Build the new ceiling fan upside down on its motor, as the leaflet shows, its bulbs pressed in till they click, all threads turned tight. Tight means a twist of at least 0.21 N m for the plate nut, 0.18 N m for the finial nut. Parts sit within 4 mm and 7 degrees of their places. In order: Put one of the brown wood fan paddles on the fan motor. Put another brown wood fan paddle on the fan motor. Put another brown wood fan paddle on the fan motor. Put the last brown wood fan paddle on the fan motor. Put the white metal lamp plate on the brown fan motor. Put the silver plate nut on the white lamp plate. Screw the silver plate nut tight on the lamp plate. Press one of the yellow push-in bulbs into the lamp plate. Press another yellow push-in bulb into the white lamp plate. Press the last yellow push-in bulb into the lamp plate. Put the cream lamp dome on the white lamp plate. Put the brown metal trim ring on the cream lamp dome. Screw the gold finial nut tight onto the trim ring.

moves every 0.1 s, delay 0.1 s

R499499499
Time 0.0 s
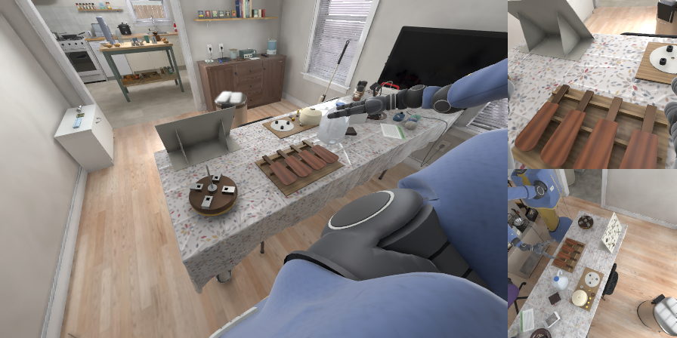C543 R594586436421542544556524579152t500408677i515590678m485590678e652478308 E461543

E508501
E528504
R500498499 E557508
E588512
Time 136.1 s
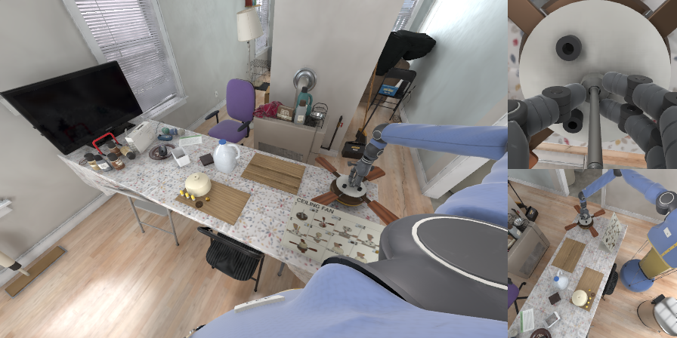C546 R651703419500600500540500592014t500482675i515519676m485518678e671562327 E477546

R497504500500533500500
R497504500500521500500
R498504500501511500500
hold
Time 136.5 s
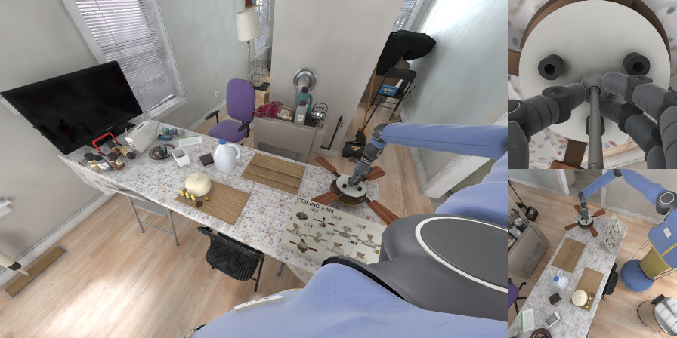C546 R651703419500600499579500561014t500482675i515519676m485518678e670562328 E477546

hold
R498500500500500500500
R498496500500499500500t500500501i500500501m500498500
R498495500t500497501i500501501m500501500
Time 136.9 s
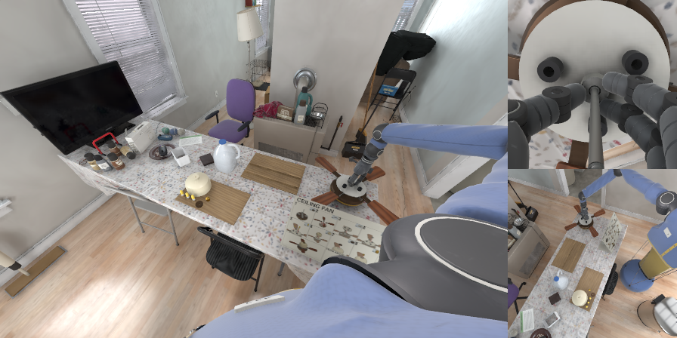C546 R651703419500600500581500559014t500482675i515519676m485518678e671562327 E477546

R498495499501498500500t500495501i500503501m500504500
R498496498500492500500t500494501i500503501m500505500
R499497497500483500500t500496501m500504501
R499498498500471500500
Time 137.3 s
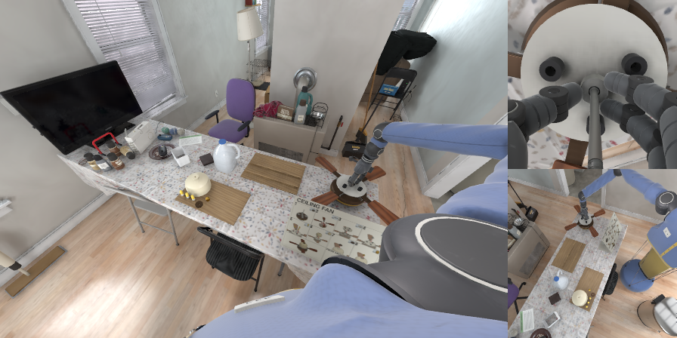C546 R650702419500600500577500564021t500478676i515521678m485520678e671561326 E477546

R500498498500461500500m500501500
R501498498500455501500
R501499498500453501500
R500499498500453500500
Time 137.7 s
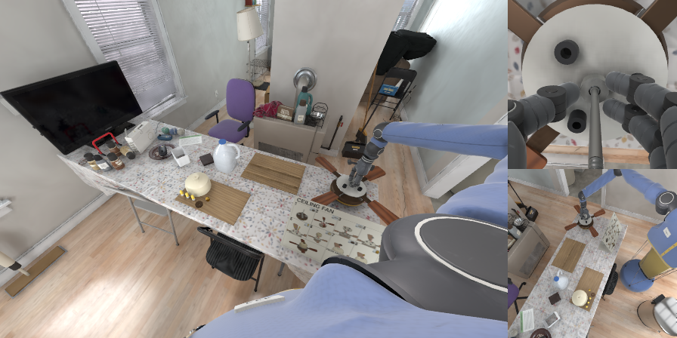C546 R650702419500600500532500595024t500476677i515522678m485522678e671561326 E477546

R500498499501453500500
R501498499500452500500
R501498499500452500500e497500505
R500498500500452500500
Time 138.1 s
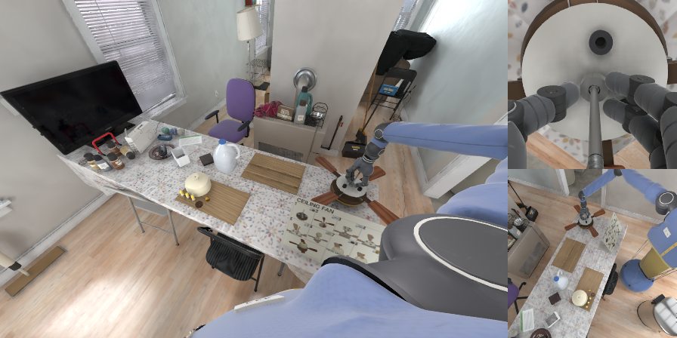C546 R651702419500600500462500592024t500476677i515522678m485522678e671561326 E477546

R500498500500453500500
R499499499500453501500
R500498500500452501500
R500498500500452500500
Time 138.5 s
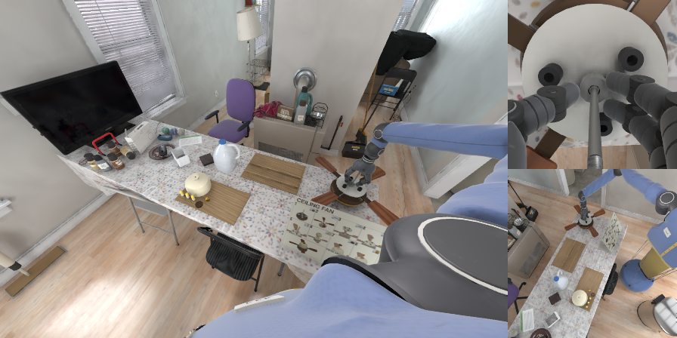C546 R651702419500600500410500544024t500476677i515522678m485522678e671561326 E477546

R499498500501453500500
R499498499501453500500
R500498499500454500500
R499498500500455500500
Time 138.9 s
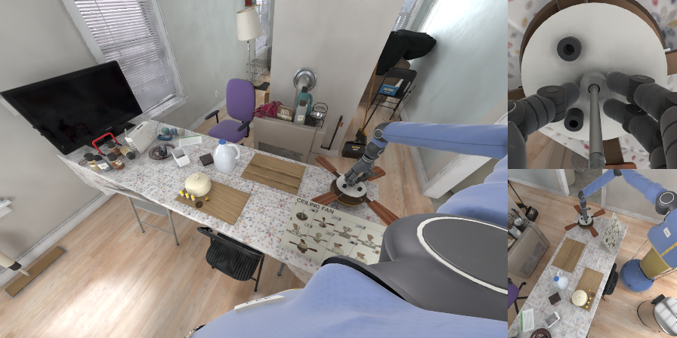C546 R651702419500600500404500473024t500476677i515522678m485522678e671561326 E477546

R499499499500464500500e497500505
R499499499500475500500t500503500i500498500m500498500
R499498500500486500500t500502499i500499500m500499500
R499501499500494500500t500508497i500494498m500495498
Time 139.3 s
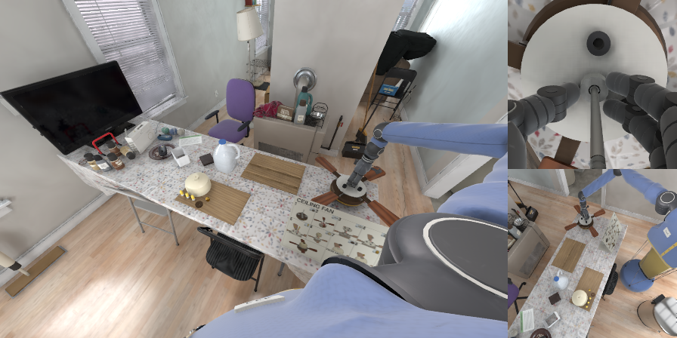C546 R651702420500600500432500427023t500476677i515522678m485522678e670561327 E477546

R499502499t500501500i500499500m500499500
R499502499t500506499i500495499m500495499
R499502499t500502500i500498500m500499500
R499503499500501500500m500498500
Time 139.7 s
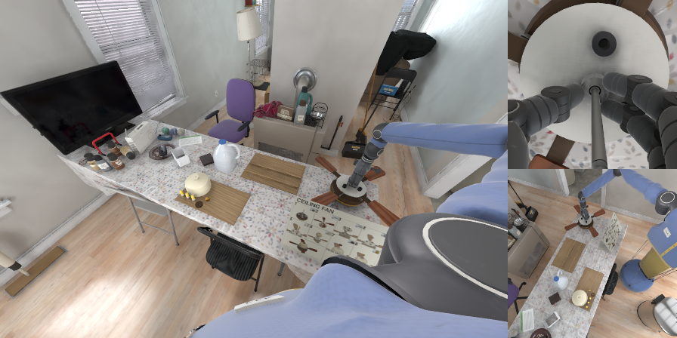C546 R651703420500600500436500423017t500481675i515519677m485520677e670561328 E477546

R499504499500507500500i500497500
R499504498500515500500
R499504498501527500500i500498500
R500504498501538500500
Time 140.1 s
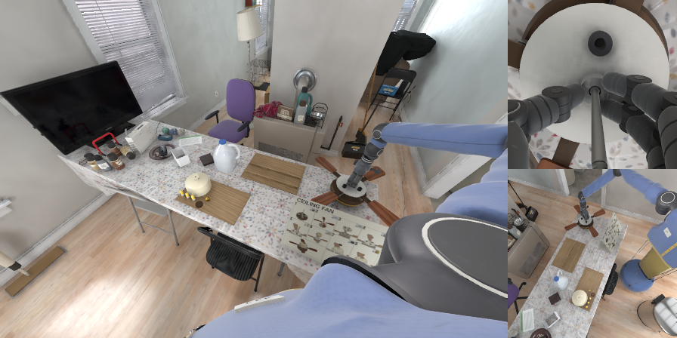C546 R651703420500600499428500431015t500481675i515519677m485519677e670561328 E477546

R500504498500545500500
R499504498500547499500
R499504498500548499500
R499504498500548500500
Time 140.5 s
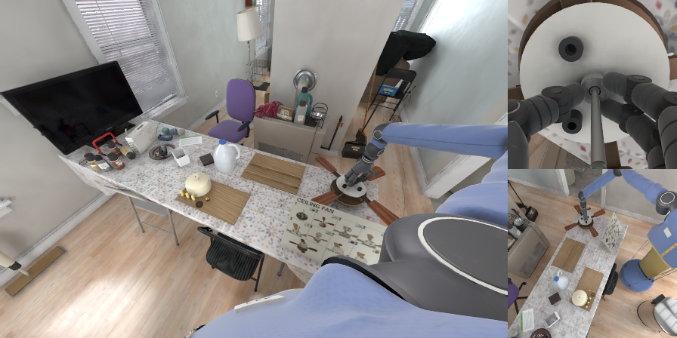C546 R651703420500600500401500486015t500481676i515519677m485519677e670562328 E477546

R499504497500548500500
R499504497500548500500e498501504
R498504498500548499500
R498504498500548499500
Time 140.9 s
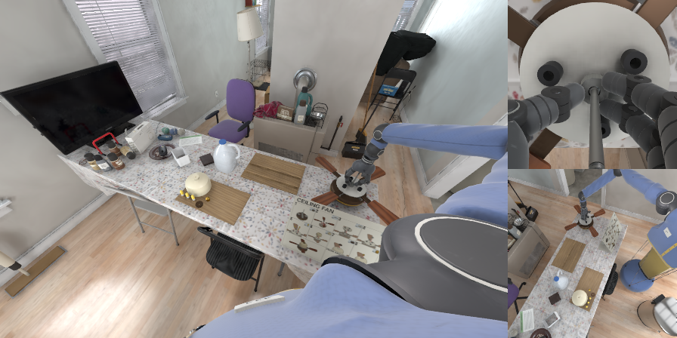C546 R651703420500600500416500554015t500481675i515518677m485518677e671562327 E477546

R498504497500548500500
R498504498500547500500
R498504498500544500500
R498504498500535500500
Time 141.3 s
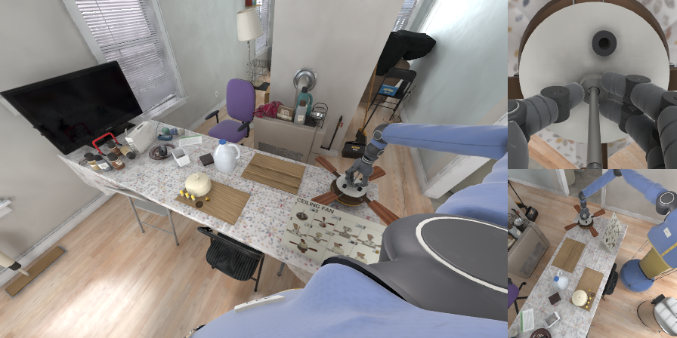C546 R651703419500600500472500596015t500480676i515517677m485518677e671562327 E477546

R498504498500524500500
R499504498500512499500
Rt500504499i500501501
hold
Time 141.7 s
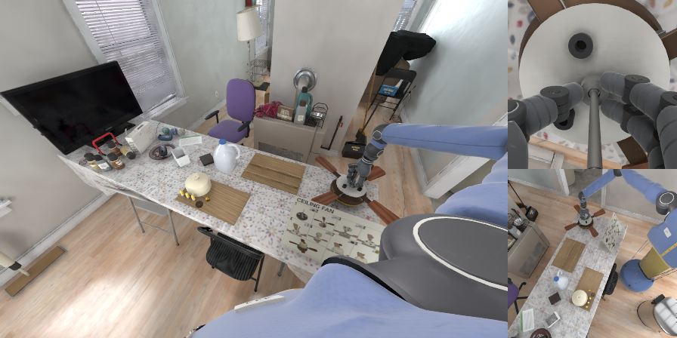C546 R651703419500600500508500600017t500480676i515517677m485520678e671562327 E477546

R500503499500501500500
Rt500503499
R500499498t500501500i500501500m500499500
R500496498500500500500t500499500m500501500
R500495498t500498500i500502500m500502500
